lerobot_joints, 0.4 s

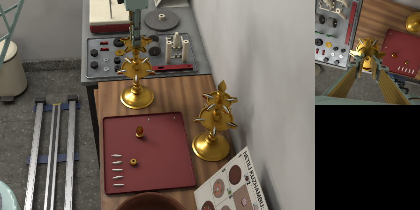R joints 40 37 91 0 52 43, 665 -528 331, 0 0 -100, -99 -13 0, 22. Torso joints 220. Camera -563 -461 1283, 67 -9 -74, -11 -99 2
{"j1.pos": 39.7, "j2.pos": 36.8, "j3.pos": 90.8, "j4.pos": -0.2, "j5.pos": 52.3, "j6.pos": 43.0, "grip.pos": 12, "t1.pos": 220.0}

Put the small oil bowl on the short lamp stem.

{"j1.pos": 39.7, "j2.pos": 38.3, "j3.pos": 92.4, "j4.pos": -0.2, "j5.pos": 49.2, "j6.pos": 43.0, "grip.pos": 9, "t1.pos": 220.1}
